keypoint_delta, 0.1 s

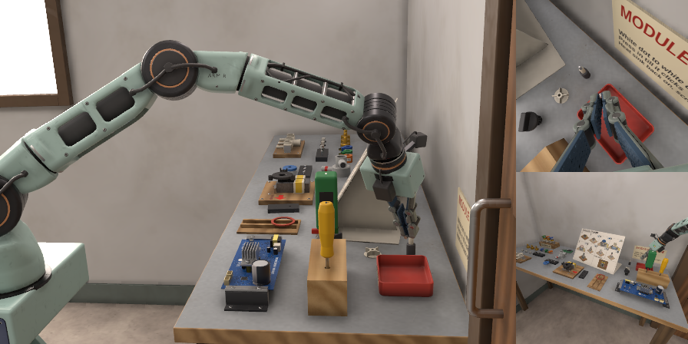R 275 450 1124, 30 87 40, 79 1 -62, 4. Base. Camera 556, -1 28 96, 100 5 0

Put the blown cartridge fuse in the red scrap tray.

R500506500504500496497500502 B500500500
